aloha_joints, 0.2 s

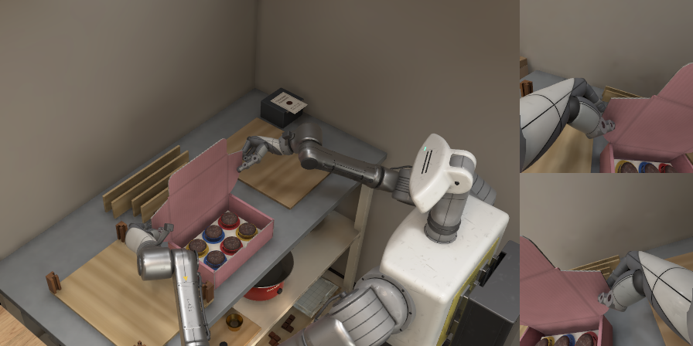R joints 31 37 -24 103 42 -48 76, 746 -164 162, 21 80 -56, 97 -25 0, 0, tips 17 40 134, 18 56 136, 7 47 79, -11 44 71. L joints 31 40 -25 103 44 -47 76, 745 185 164, 22 -80 -56, -97 -26 -1, 0, tips 17 -39 134, 18 -58 136, 7 -47 80, -11 -44 71. Torso joints 764. Base. Camera -221 997 1501, 45 -59 -67, -78 -63 4
[0.534, 0.698, -0.428, 1.806, 0.766, -0.813, 1.322, 0.00, 0.017, -0.039, 0.134, 0.018, -0.058, 0.136, 0.007, -0.047, 0.080, -0.011, -0.044, 0.071, 0.543, 0.645, -0.424, 1.799, 0.736, -0.843, 1.319, 0.00, 0.017, 0.040, 0.134, 0.018, 0.056, 0.136, 0.007, 0.047, 0.079, -0.011, 0.044, 0.071, 0.764, 0.000, 0.000, 0.000]

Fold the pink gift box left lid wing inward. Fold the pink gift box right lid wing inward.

[0.533, 0.695, -0.427, 1.808, 0.758, -0.817, 1.329, 0.00, 0.018, -0.048, 0.132, 0.019, -0.051, 0.133, 0.007, -0.047, 0.079, -0.011, -0.044, 0.070, 0.543, 0.645, -0.424, 1.800, 0.736, -0.843, 1.320, 0.00, 0.018, 0.054, 0.129, 0.020, 0.041, 0.130, 0.007, 0.047, 0.076, -0.011, 0.043, 0.068, 0.764, 0.000, 0.000, 0.000]
